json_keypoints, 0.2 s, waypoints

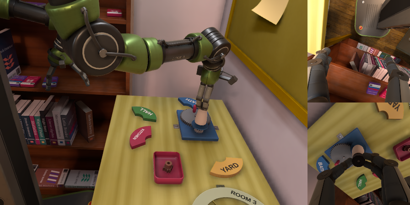R 566 -46 935, -2 -1 -100, -69 -73 2, 21, tips 0 -21 144, 12 17 145, -12 17 146. L 107 222 913, 10 0 -100, -100 0 -10, 126, tips 0 75 145, 12 -74 147, -12 -74 147. Camera 174 -643 1339, 28 81 -51, 96 -29 7
{"right": {"points": [568.4, -44.3, 1054.8, 580.0, -31.2, 934.3, 552.0, -60.8, 935.3], "thumb": [0.0, -21.1, 144.4], "index": [11.5, 16.7, 144.9], "middle": [-11.5, 16.9, 145.6]}, "left": {"points": [95.8, 222.1, 1032.0, 34.5, 221.9, 905.5, 179.9, 221.8, 919.5], "thumb": [0.0, 75.2, 145.4], "index": [11.5, -74.1, 146.5], "middle": [-11.5, -74.1, 146.5]}}

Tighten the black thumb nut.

{"right": {"points": [566.6, -45.6, 1055.5, 577.2, -38.6, 935.5, 555.5, -52.7, 935.5], "thumb": [0.0, 1.3, 134.8], "index": [11.5, 4.1, 140.3], "middle": [-11.5, 1.6, 139.3]}, "left": {"points": [95.5, 221.5, 1032.1, 34.2, 220.8, 905.6, 179.7, 222.2, 919.6]}}
